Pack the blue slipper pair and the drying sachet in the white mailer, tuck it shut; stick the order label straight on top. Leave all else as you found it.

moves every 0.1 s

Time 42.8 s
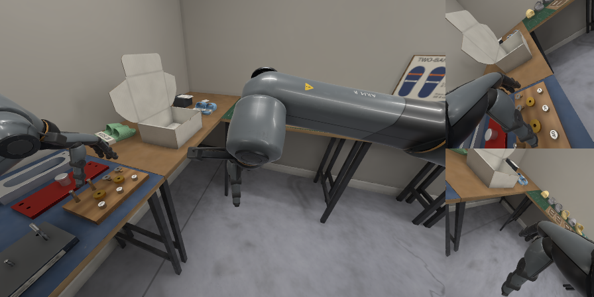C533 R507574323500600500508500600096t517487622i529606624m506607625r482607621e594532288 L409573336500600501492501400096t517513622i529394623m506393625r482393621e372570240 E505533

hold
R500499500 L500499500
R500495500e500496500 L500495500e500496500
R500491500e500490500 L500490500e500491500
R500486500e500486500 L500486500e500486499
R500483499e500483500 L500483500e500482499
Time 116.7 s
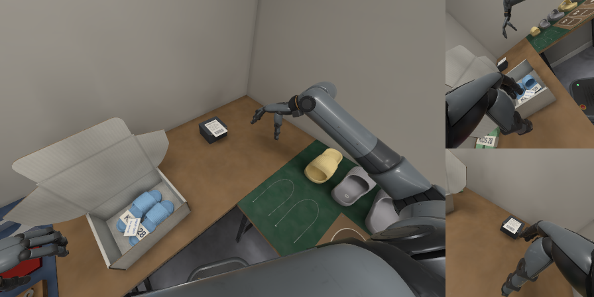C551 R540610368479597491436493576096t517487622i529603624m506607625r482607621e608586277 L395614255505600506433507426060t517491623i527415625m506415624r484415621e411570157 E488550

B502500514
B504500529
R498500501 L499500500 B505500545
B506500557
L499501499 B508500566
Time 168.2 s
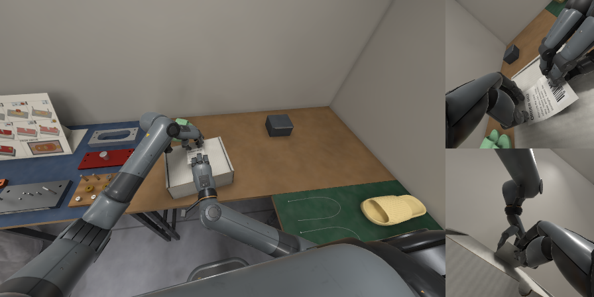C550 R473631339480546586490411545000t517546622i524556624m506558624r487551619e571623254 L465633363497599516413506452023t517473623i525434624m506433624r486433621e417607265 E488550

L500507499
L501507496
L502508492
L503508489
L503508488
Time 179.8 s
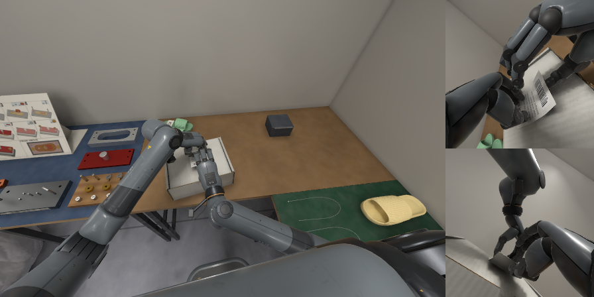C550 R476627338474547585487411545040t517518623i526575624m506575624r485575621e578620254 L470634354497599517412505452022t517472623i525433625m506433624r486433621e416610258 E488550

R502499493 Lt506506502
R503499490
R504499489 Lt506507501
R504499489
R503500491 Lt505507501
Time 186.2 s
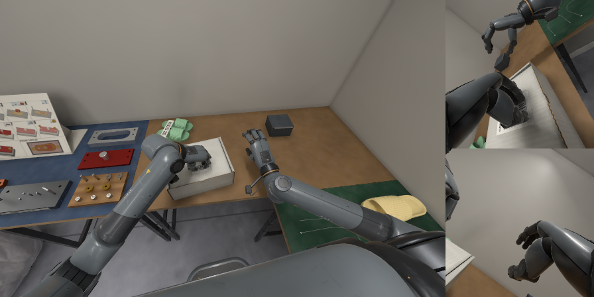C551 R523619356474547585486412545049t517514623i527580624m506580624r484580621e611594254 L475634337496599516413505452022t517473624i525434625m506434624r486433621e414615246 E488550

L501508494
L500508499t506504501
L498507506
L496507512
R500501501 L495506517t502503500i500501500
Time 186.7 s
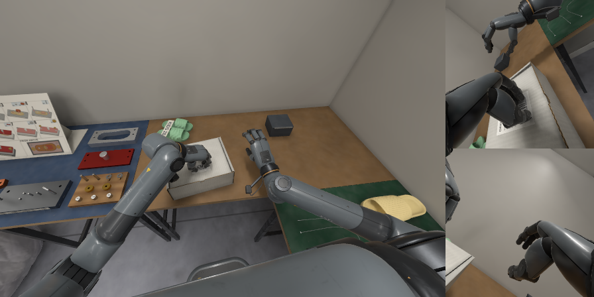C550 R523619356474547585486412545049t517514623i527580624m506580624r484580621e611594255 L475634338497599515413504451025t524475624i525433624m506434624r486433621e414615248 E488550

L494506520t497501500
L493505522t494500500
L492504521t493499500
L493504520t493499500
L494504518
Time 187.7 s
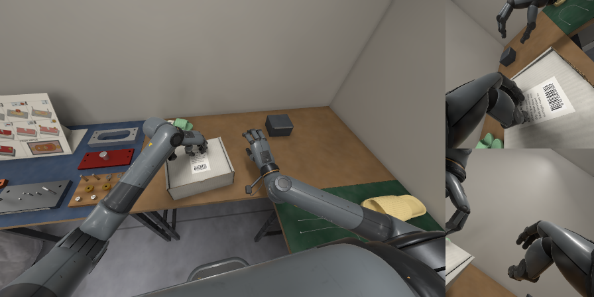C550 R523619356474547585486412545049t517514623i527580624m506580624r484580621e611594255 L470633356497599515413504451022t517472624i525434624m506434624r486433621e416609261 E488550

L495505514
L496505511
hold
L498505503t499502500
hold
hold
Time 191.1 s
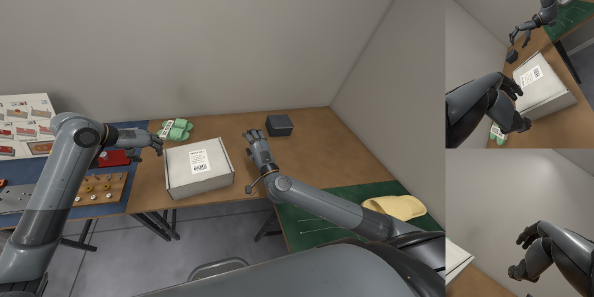C551 R523620356474547585486412545049t517514623i527580624m506580624r484580621e611594254 L432612334497599515413505451050t517487623i527420624m506420624r484420621e396605240 E488550

done
